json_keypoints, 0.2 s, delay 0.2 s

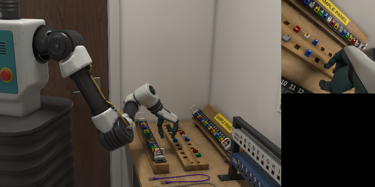R 374 -463 87, 0 0 -100, 42 -91 0, 18, tips 15 23 125, 15 69 126, 6 44 74, -10 40 66, -22 39 59. Base. Camera -981 -706 677, 93 25 -28, 26 -96 1
{"arm": {"points": [374.0, -462.6, 207.3, 366.2, -445.1, 87.3, 382.2, -480.0, 87.3], "thumb": [15.1, 22.8, 124.9], "index": [15.5, 68.8, 125.8], "middle": [5.8, 43.6, 74.2], "ring": [-9.9, 39.9, 66.0], "little": [-21.6, 39.4, 59.3]}, "base": [0.0, 0.0, 0.000]}

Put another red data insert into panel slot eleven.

{"arm": {"points": [367.8, -560.4, 204.1, 360.5, -544.0, 84.1, 375.6, -576.8, 84.1], "thumb": [14.7, 25.3, 124.4], "index": [15.4, 68.5, 125.7], "middle": [5.7, 43.8, 74.5], "ring": [-9.9, 39.9, 66.1], "little": [-21.4, 39.4, 59.3]}, "base": [0.1, -0.1, 0.000]}
